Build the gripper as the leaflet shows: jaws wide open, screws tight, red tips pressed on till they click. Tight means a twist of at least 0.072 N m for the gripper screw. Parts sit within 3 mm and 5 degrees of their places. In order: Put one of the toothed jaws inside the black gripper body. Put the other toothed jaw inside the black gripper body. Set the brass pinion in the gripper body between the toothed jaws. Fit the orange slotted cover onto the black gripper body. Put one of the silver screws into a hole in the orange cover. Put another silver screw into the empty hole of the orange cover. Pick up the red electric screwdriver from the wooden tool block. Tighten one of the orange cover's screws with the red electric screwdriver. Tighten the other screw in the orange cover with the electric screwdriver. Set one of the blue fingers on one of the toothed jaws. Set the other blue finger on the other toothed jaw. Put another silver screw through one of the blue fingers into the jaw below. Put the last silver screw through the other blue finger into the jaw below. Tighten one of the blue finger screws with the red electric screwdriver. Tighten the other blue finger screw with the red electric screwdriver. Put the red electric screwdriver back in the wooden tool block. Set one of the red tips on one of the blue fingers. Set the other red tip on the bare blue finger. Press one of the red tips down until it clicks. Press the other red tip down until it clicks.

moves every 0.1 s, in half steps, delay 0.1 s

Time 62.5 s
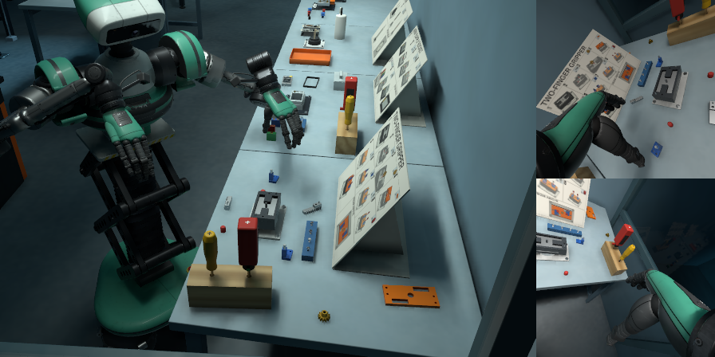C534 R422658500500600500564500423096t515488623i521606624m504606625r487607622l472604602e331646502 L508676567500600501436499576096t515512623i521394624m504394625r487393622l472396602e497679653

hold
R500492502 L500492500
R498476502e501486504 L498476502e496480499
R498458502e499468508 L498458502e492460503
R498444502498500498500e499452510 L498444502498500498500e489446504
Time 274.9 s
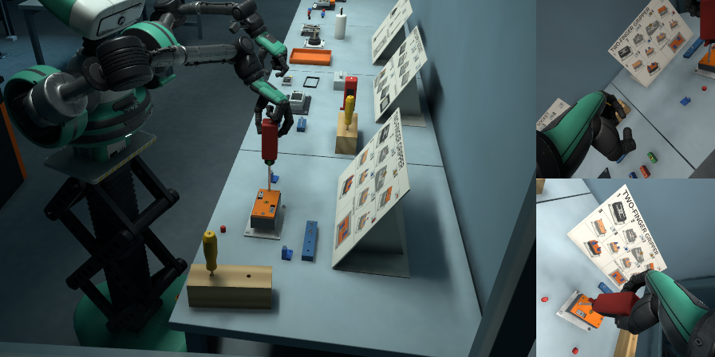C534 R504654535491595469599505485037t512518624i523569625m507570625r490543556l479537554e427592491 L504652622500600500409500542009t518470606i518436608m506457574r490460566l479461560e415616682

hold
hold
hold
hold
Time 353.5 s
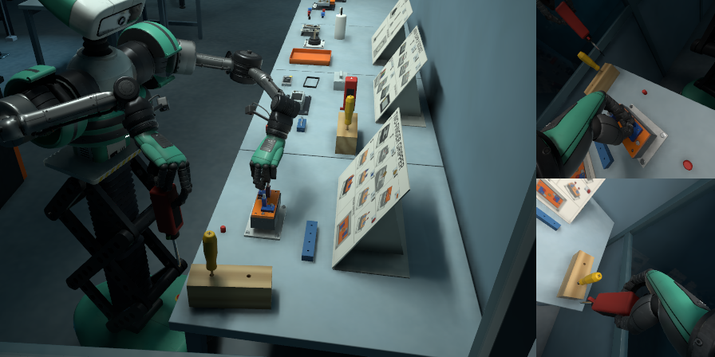C534 R451647449487595472591500458037t513518624i522570625m507571626r490543556l479537554e357612438 L497694531500600500548500588000t515461624i525447626m507446625r491459561l479461555e482646628

L498510502
L498508500
L500506498
L500504500
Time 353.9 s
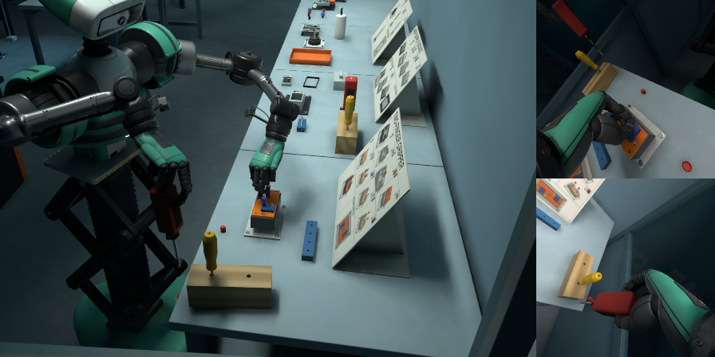C534 R451647449487595472591500458037t513518624i522570625m507571626r490543556l479537554e357612438 L496696531500600500548500588000t515461624i525447626m507446625r491459561l479461555e481647629

L500504500
hold
L498502500
hold
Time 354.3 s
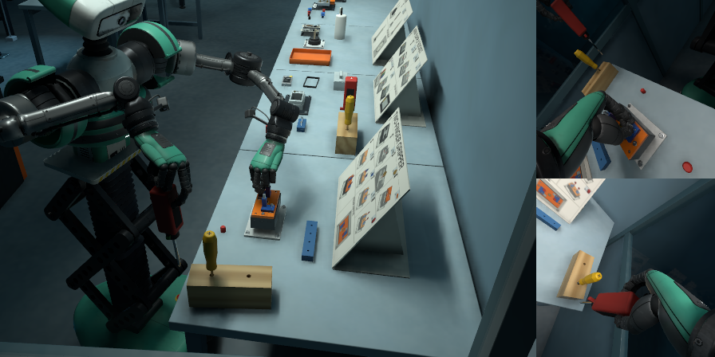C534 R451647449487595472591500458037t513518624i522570625m507571626r490543556l479537554e357612438 L496697531500600500548500588000t515461624i525447626m507446625r491459561l479461555e481647628

hold
hold
hold
hold
hold
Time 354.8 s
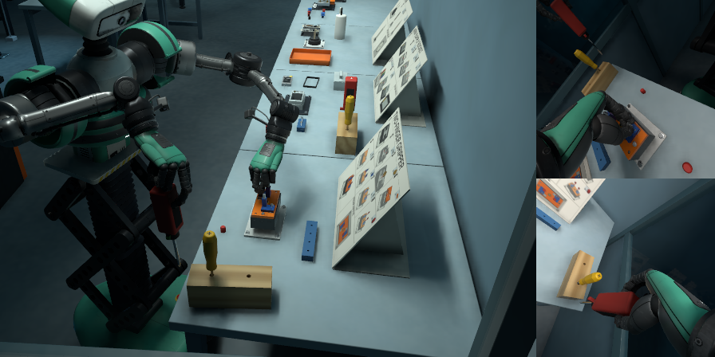C534 R451647449487595472591500458037t513518624i522570625m507571626r490543556l479537554e357612438 L496697531500600500548500588000t515461624i525447626m507446625r491459561l479461555e481647628

hold
L500500502
hold
L500502502
L500502500
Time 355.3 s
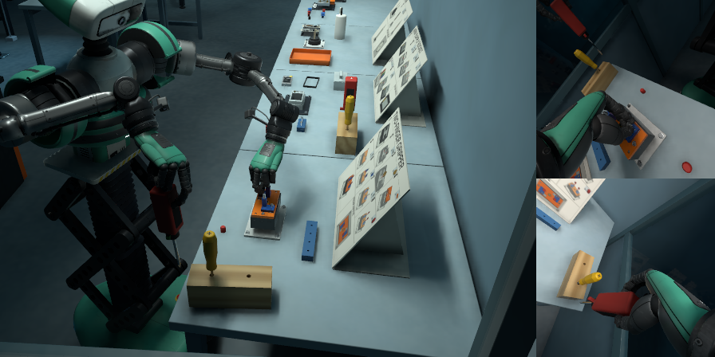C534 R451647449487595472591500458037t513518624i522570625m507571626r490543556l479537554e357612438 L496697531500600500548500588000t515461624i525447626m507446625r491459561l479461555e481647628

L500502500
L500502500
hold
hold
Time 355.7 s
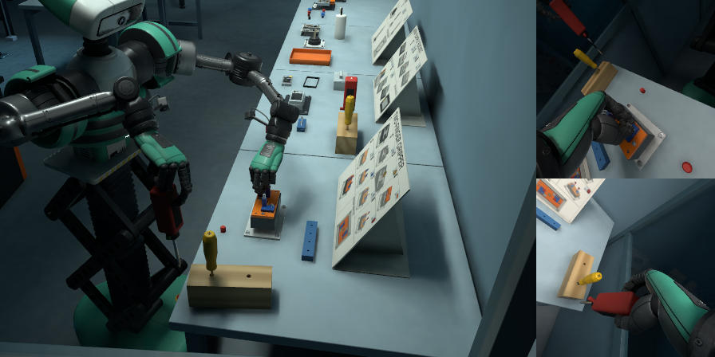C534 R451647449487595472591500458037t513518624i522570625m507571626r490543556l479537554e357612438 L496698531500600500548500588000t515461624i525447626m507446625r491459561l479461555e481647628

hold
hold
hold
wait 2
Lt500501500i500499500m500499500
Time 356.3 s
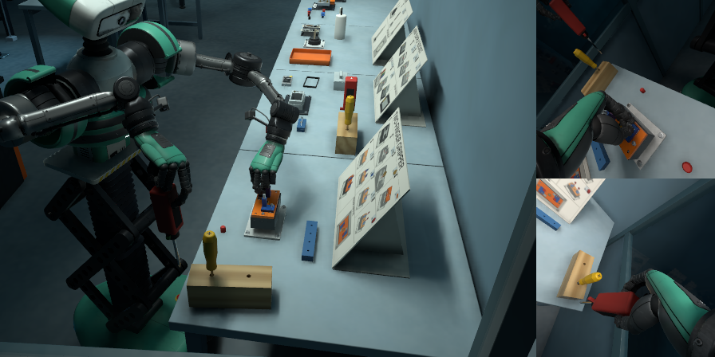C534 R451647449487595472591500458037t513518624i522570625m507571626r490543556l479537554e357612438 L496698531500600500548500588000t515461624i525447626m507446625r491459561l479461555e481647628

hold
Lt501501500m500499500
Lt501501500i500499500m500499500
Lt500501500i500499500m500499500
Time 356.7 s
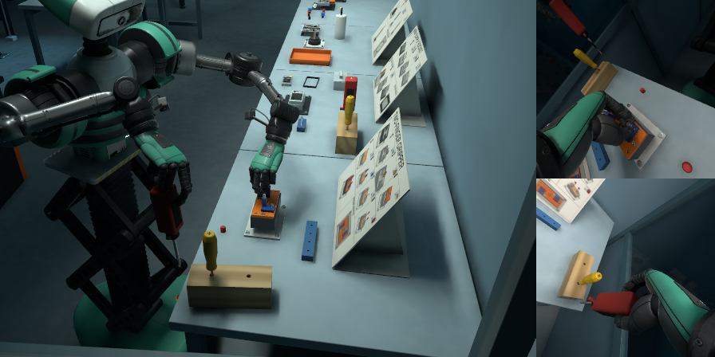C534 R451647449487595472591500458037t513518624i522570625m507571626r490543556l479537554e357612438 L496698531500600500548500588003t515463625i525446627m507445625r491459561l479461555e481647628

Lt499501500i500499500m500499500
Lt499502500i500499500m500499500
Li500499500m500499500
Li500499500m500499500
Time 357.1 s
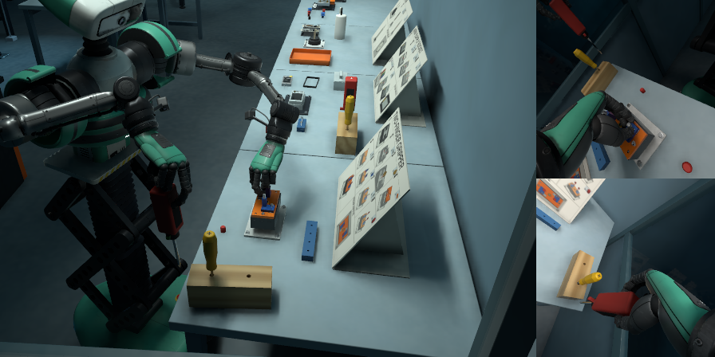C534 R451647449487595472591500458037t513518624i522570625m507571626r490543556l479537554e357612438 L496698531500600500548500588005t515464625i525445626m507443625r491459561l479461555e481647628

Li500499500m500499500
Li500499500
Li500499500
R501494504 L500496502i500499500
R514484518500498500500 L500482502i500499500
R529468537500496502500 L500466502i500499500
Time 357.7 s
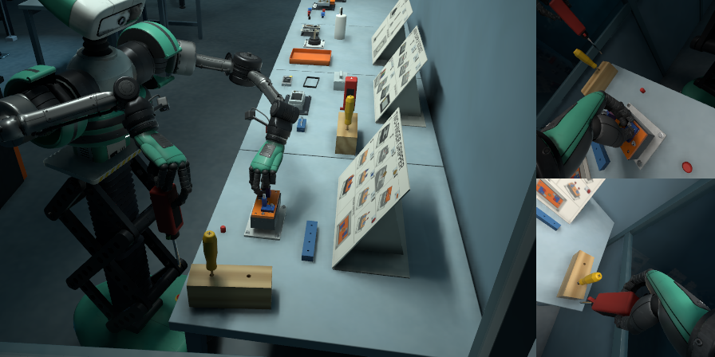C534 R451647449487595472591500458037t513518624i522570625m507571626r490543556l479537554e357612438 L496698531500600500548500588007t515465625i525443626m507442625r490459561l479461555e481647628

R546454555502494502500e559440515 L499450504500498500500i500499500
R559446569502492502500e570430522 L501442508500494500500i500499500
R564450576500490502500 L506444517500484500500i500499500
R565460580500488502500 L508450525500472500500i500499500
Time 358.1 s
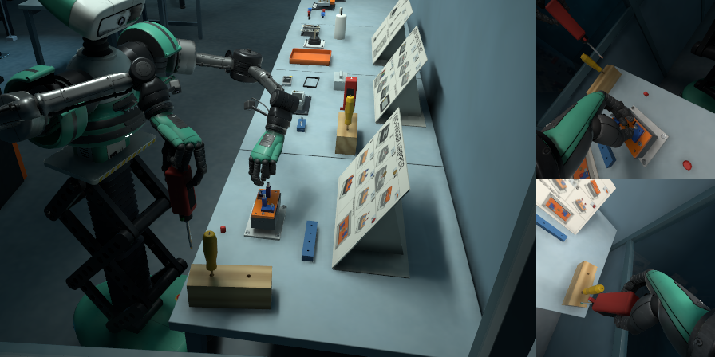C534 R459639458487595472592502462037t513518624i522570625m507571626r490543556l479537554e368601441 L496689532500600500547500589008t515465625i525442626m507442625r491459561l479461555e482644630

R567478583500488500500 L510458532500464500500i500499500
R568490585502490500500 L511460536500462500500i500499500
R570496585502490500500e584466549 L513460536498460500500i500499500
R572498585500490502500 L511460536500460502500i500499500
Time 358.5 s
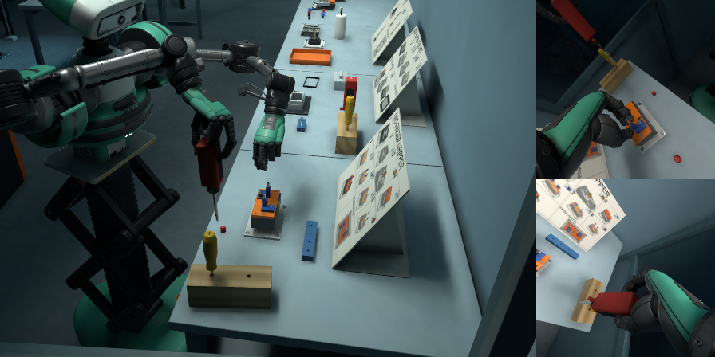C534 R473634475488595471595503469037t513518624i522570625m507571626r490543556l479537554e385592448 L498680538500600500525500597008t515465625i525441626m507442625r491459561l479461555e480640638

R570498587500490500500 L511462538500460502500i500499500
R570500587502490500500 L512466540500460500500i500499500
R570502585502490500500 L512472542500460500500i500499500
R570506585500490500500 L514478542500460500500i500499500
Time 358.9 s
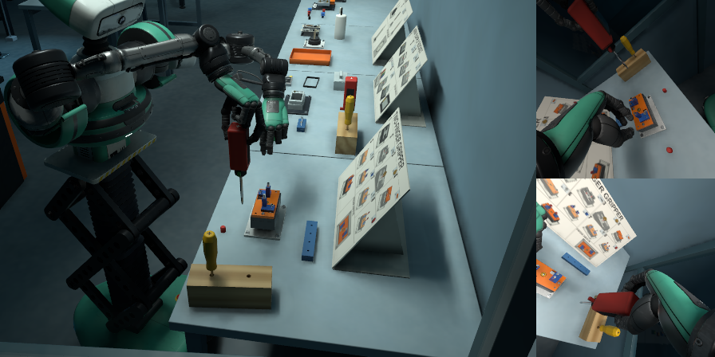C534 R488634493488595471597505476037t513518624i522570625m507571626r490543556l479537554e403588460 L501672545500600500497500600009t515465625i525440626m507442625r491459561l479461555e475636648

R571508583500490500500 L515488547500460500500i500499500
R565512578500490500500e560506571 L515494549500460500500i500499500
R546528555500492500500 L515498551500460500500i500499500e468482540
R524542530 L517498551500460500500i500499500
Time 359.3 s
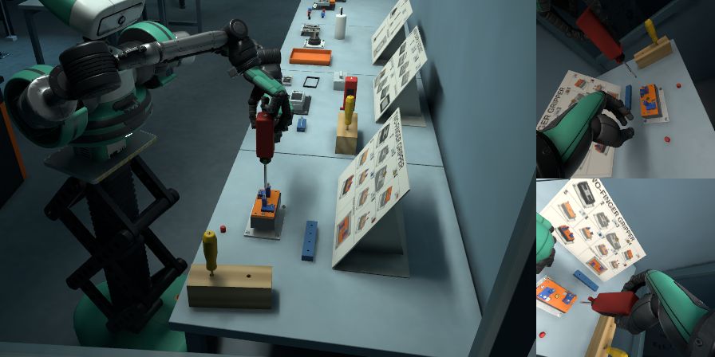C534 R502636509489595470598506482037t513518624i522570625m507571626r490543556l479537554e417588474 L504669555500600500468500595010t515465625i525439626m507442625r491459561l479461555e469633656

R507542507500498498500 L517498551500460500500i500499500
R500532498 L515500549502460500500i500499500
R499516496 L515498551502460500500i500499500
L517498551500460500500
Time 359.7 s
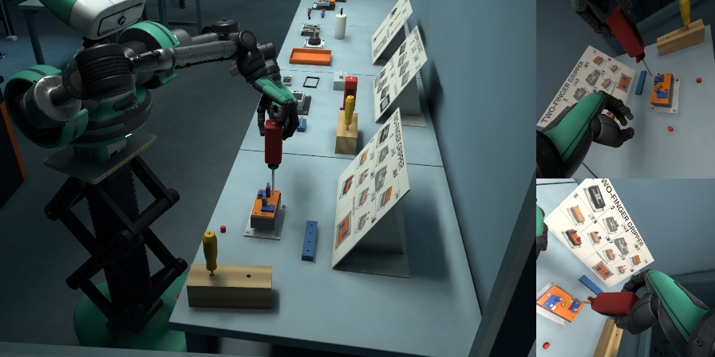C534 R506644513489595470599506485037t513518624i522570625m507571626r490543556l479537554e421591477 L508669565500600500443500582010t515465625i525438626m507442625r491459561l479461555e463630664

L517500553500458500500
L517502553500460500500
L517500551500460500500
L515500549500462500500i499500500
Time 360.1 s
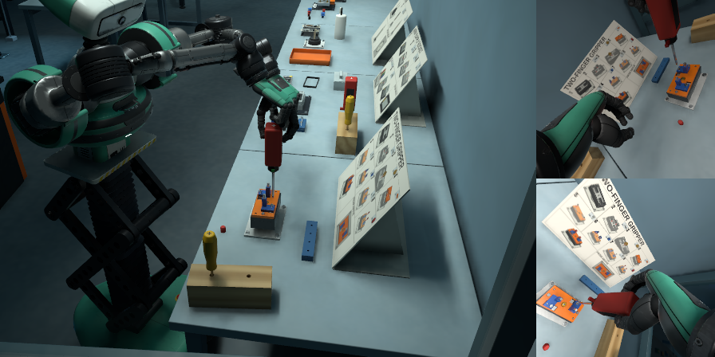C534 R506645513490595470599506485037t513518624i522570625m507571626r490543556l479537554e421592477 L511669576500600499422501562011t515465625i525437626m507442625r491459561l479461555e457629669

L511498538500470500500
L508498525502480500500
L504498513502490500500
hold
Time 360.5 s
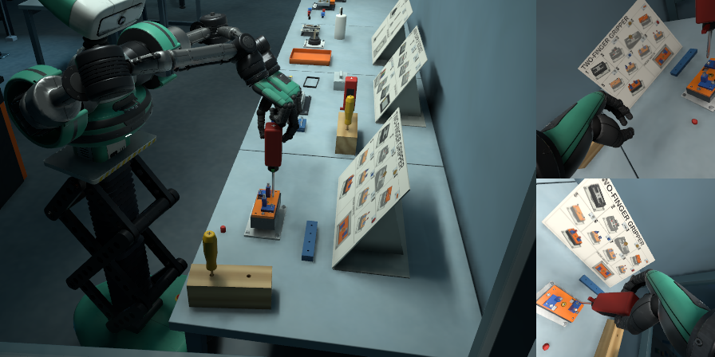C534 R506645513490595470599506485037t513518624i522570625m507571626r490543556l479537554e421592477 L514669584500600499410500544011t515465625i524437626m507442625r491459561l479461555e453628671

hold
hold
R498504502
R497510504498500502500
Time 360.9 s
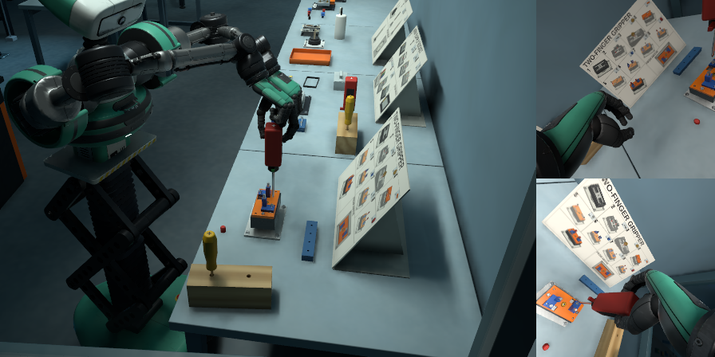C534 R506645513490595470599506485037t513518624i522570625m507571626r490543556l479537554e421592477 L514669584500600500409500542011t515465625i524437626m507442625r491459561l479461555e453628671

R497518504 L500500500
R497520504496500501500
R498518502498500500500
R498512502
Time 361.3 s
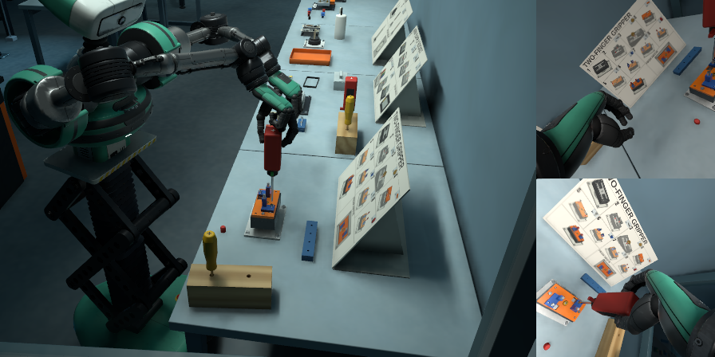C534 R505649514489594468599506484037t513518624i522570625m507571626r490543556l479537554e422592477 L514669584500600500409500542011t515465625i524437626m507442625r491459561l479461555e453628671

R500506500
R500506500
hold
R498508502
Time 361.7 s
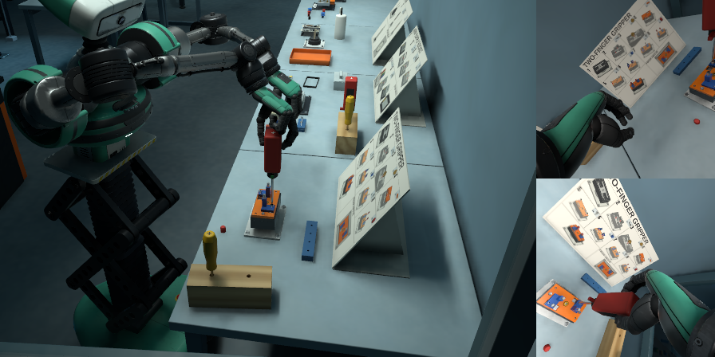C534 R505650514489594468599506484037t512518624i522570625m507571626r490543556l479537554e422593477 L514669584500600500409500542011t515465625i524437626m507442625r490459561l479461555e453628671

hold
hold
hold
R501506496
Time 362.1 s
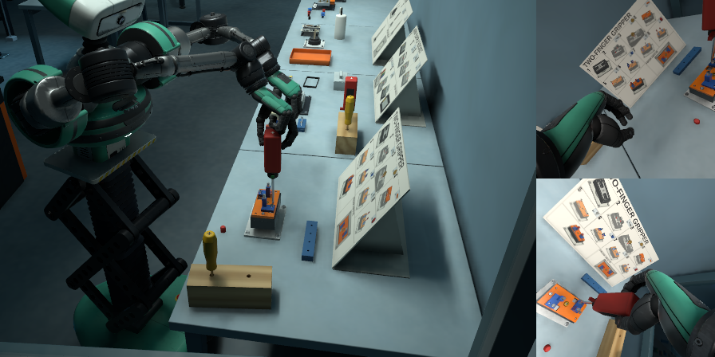C534 R505651514490594468599506484037t512518624i522569624m507570625r490543556l479537554e422593477 L514669584500600500409500542011t515465625i524437626m507442625r491459561l479461555e453628671

R503504496
R502504498
R502504502
R499504504
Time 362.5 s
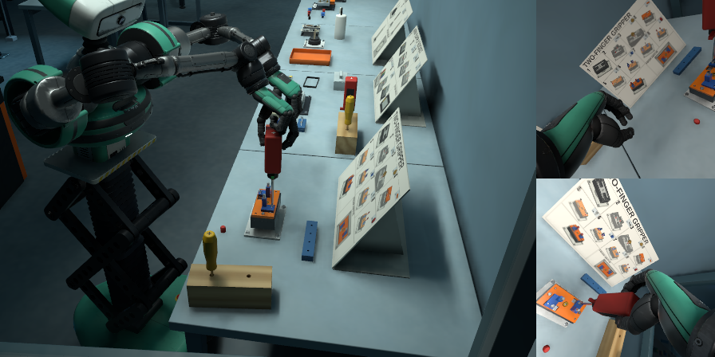C534 R506651514489594468599506484037t512518624i522569624m507571625r490543556l479537554e422593477 L514669584500600500409500542011t515465625i524437626m507442625r491459561l479461555e453628671

R497504504
R494504501
hold
R496504497
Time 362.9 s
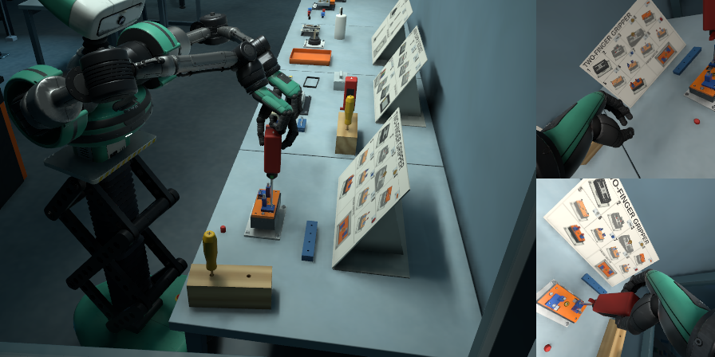C534 R505651514489594468599506484037t511518624i522569624m507571625r490543556l479537554e423593478 L514669584500600500409500542011t515465625i524437626m507442625r491459561l479461555e453628671

R497504495
R499504496
R501504496
R502504498
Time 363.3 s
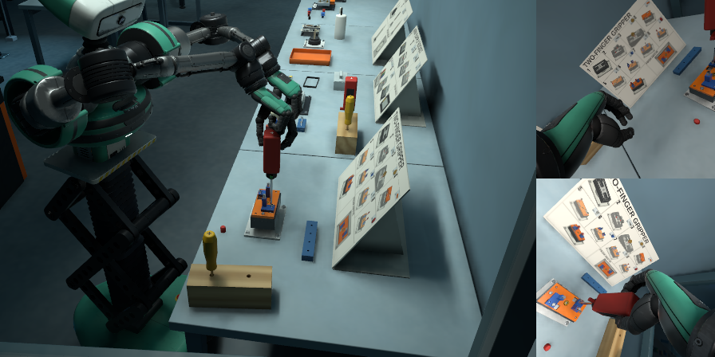C534 R505651514489594468599506484037t511518624i522569624m507571625r490543556l479537554e422593477 L514669584500600500409500542011t515465625i524437626m507442625r491459561l479461555e453628671

R504504499
R504504503
hold
hold
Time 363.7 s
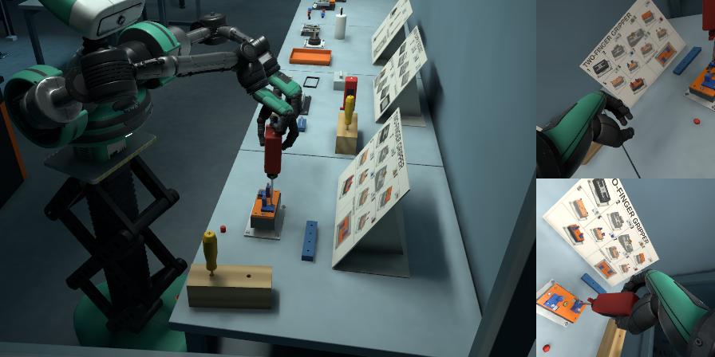C534 R506651514489594468599506484037t511518624i522569624m507571625r490543556l479537554e422593477 L514669584500600500409500542011t515465625i524437626m507442625r491459561l479461555e453628671

R496502499
hold
hold
hold
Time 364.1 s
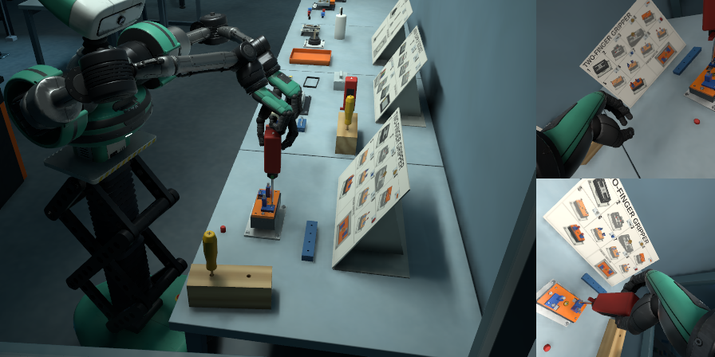C534 R505651514489594468599506484037t512518624i522569624m507571625r490543556l479537554e422593477 L514669584500600500409500542011t515465625i524437626m507442625r490459561l479461555e453628671

R500504500
R500506500
R500508500
hold
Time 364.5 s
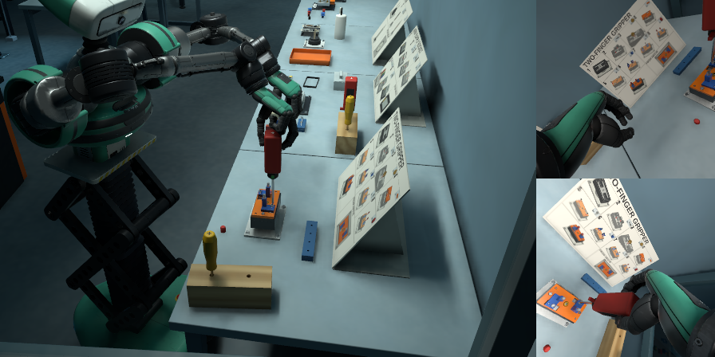C534 R506651514490594468599506484037t512518624i522569624m507571625r490543556l479537554e422593477 L514669584500600500409500542011t515465625i524437626m507442625r491459561l479461555e453628671

R498508500
hold
hold
hold
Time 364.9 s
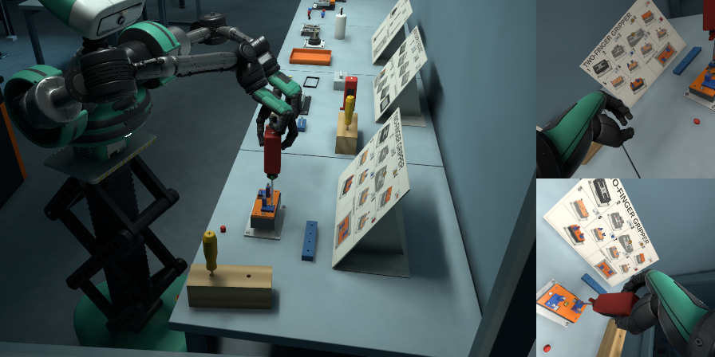C534 R505651514490594468599506484037t511518624i522569624m507571625r490543556l479537554e422593477 L514669584500600500409500542011t515465625i524437626m507442625r491459561l479461555e453628671

hold
R500508500
hold
R500508500
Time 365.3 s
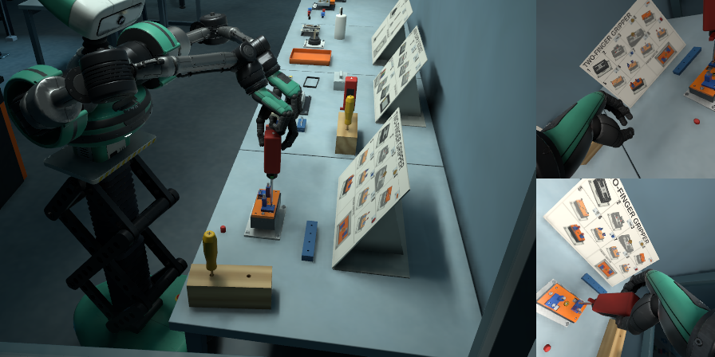C534 R505651514489594468599506484037t511518624i522569624m507571625r490543556l479537554e422593477 L514669584500600500409500542011t515465625i524437626m507442625r491459561l479461555e453628671

hold
hold
hold
hold
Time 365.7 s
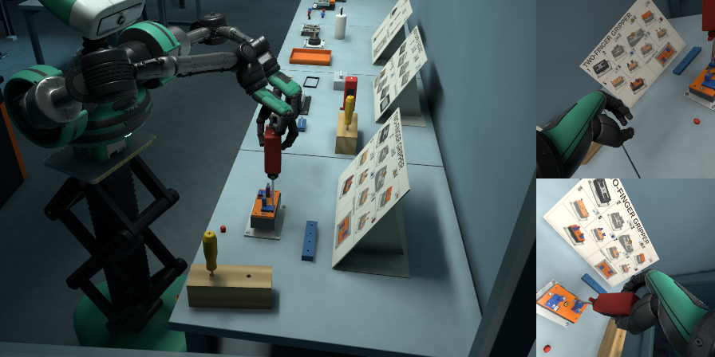C534 R505651514490594468599506484037t511518624i522569624m507571625r490543556l479537554e423593477 L514669584500600500409500542011t515465625i524437626m507442625r491459561l479461555e453628671

hold
R498510498
hold
hold
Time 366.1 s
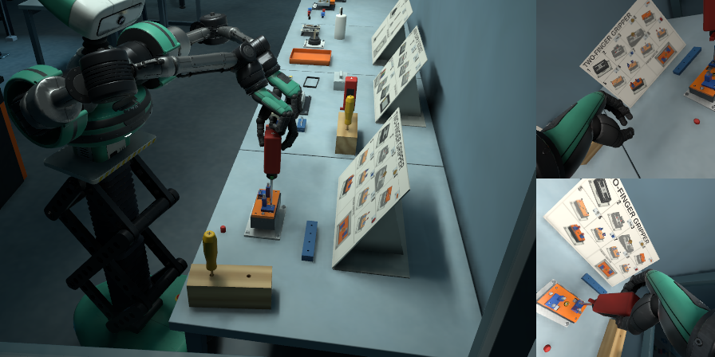C534 R505651514490594468599506484037t510518624i522569624m507571625r490543556l479537554e423593477 L514669584500600500409500542011t515465625i524437626m507442625r491459561l479461555e453628671

R500508500
hold
hold
hold
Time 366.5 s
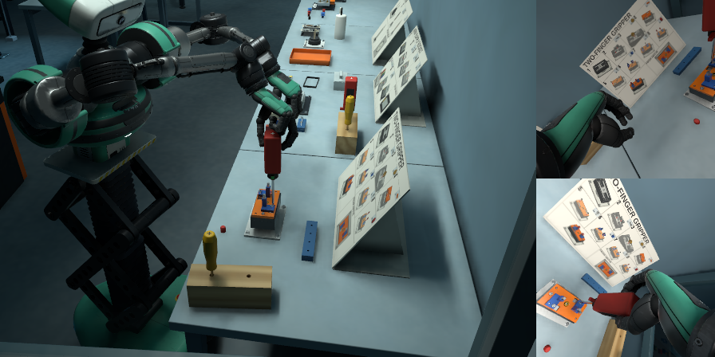C534 R505651514490594468599506484037t511518624i522569624m507571625r490543556l479537554e423593477 L514669584500600500409500542011t515465625i524437626m507442625r491459561l479461555e453628671

hold
hold
R500508498
hold
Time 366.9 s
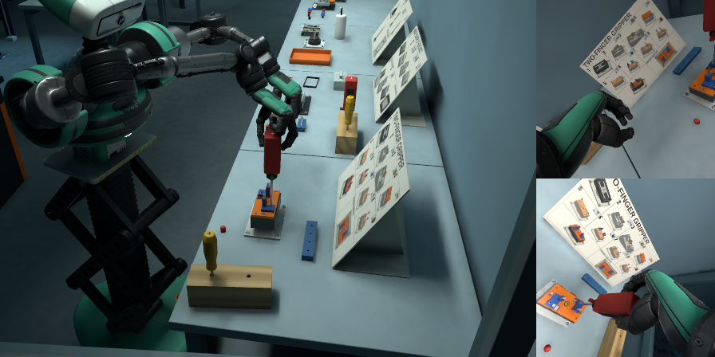C534 R505651514489594468599506484037t511518624i522569624m507571625r490543556l479537554e423593477 L514669584500600500409500542011t515465625i524437626m507442625r491459561l479461555e453628671

hold
hold
hold
R500506498
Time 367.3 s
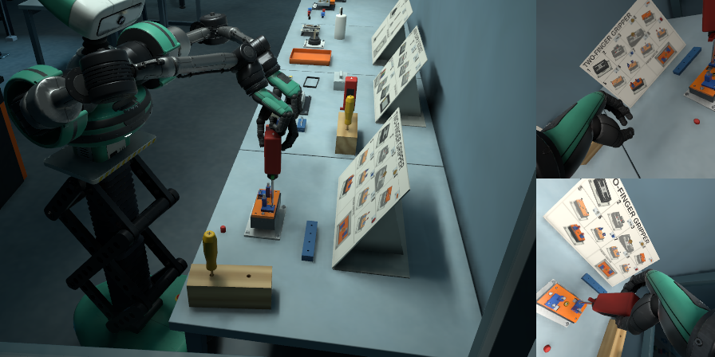C534 R505651514489594468599506484037t511518624i522569624m507571625r490543556l479537554e423594477 L514669584500600500409500542011t515465625i524437626m507442625r491459561l479461555e453628671

R502504498
hold
R502504502
R499504504
